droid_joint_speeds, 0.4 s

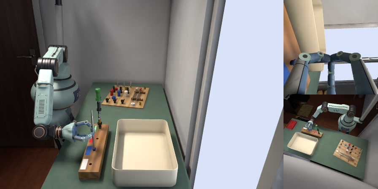R joints 80 80 63 101 88 -112, 333 -602 155, 100 1 2, -1 -53 85, 4, tips 0 -8 131, 6 2 131, -12 8 131. Torso joints 319. Base. Camera 528 -1519 776, 3 91 -41, 100 -2 3

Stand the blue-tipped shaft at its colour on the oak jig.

[0.00, 0.00, 0.00, 0.00, 0.00, 0.00, 0.76, 0.000, -0.028, 0.006, 0.031, 0.018, 0.010, -0.026, 0.013, 0.011, 0.000, 0.000, 0.000, 0.000]
